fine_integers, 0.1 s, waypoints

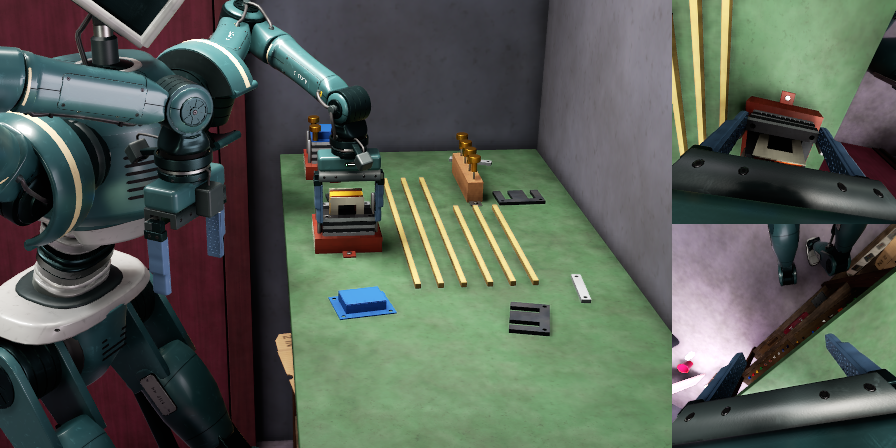R 291 -198 1051, 0 0 -100, 0 100 0, 110. L 215 430 871, 0 1 -100, -86 -50 0, 96. Base. Camera 986 -1203 1623, -40 83 -39, 90 44 0
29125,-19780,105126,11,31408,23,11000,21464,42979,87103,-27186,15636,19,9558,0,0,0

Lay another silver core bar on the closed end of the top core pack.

29125,-19758,105182,10,31408,24,11000,21481,42925,87169,-27180,15639,19,10658,20,-11,7
